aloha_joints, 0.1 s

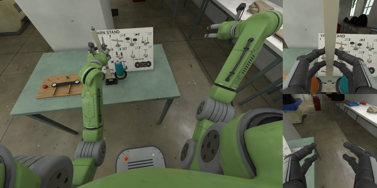R joints 34 1 89 48 49 -99 105, 622 -470 350, 83 -18 -53, -21 -98 1, 71, tips 19 -43 146, 18 44 146, -18 44 147, -18 -44 147. L joints -7 -22 66 86 9 -63 114, 658 153 267, 97 0 -24, -1 -100 0, 16, tips 19 15 145, 18 -16 146, -18 -16 146, -18 16 145. Torso joints 587. Base. Camera 102 -9 659, 53 -6 -85, -12 -99 0
[-0.128, -0.390, 1.149, 1.510, 0.152, -1.108, 1.984, 0.12, 0.019, 0.015, 0.145, 0.018, -0.016, 0.146, -0.018, -0.016, 0.146, -0.018, 0.016, 0.145, 0.597, 0.013, 1.561, 0.835, 0.852, -1.720, 1.837, 0.56, 0.019, -0.043, 0.146, 0.018, 0.044, 0.146, -0.018, 0.044, 0.147, -0.018, -0.044, 0.147, 0.587, 0.000, 0.000, 0.000]

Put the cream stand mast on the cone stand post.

[-0.130, -0.398, 1.140, 1.515, 0.144, -1.093, 1.985, 0.01, 0.019, -0.004, 0.135, 0.018, 0.013, 0.130, -0.018, 0.013, 0.130, -0.018, -0.013, 0.130, 0.598, 0.013, 1.561, 0.836, 0.852, -1.720, 1.837, 0.56, 0.019, -0.043, 0.146, 0.018, 0.044, 0.146, -0.018, 0.044, 0.147, -0.018, -0.044, 0.147, 0.587, 0.000, 0.000, 0.000]
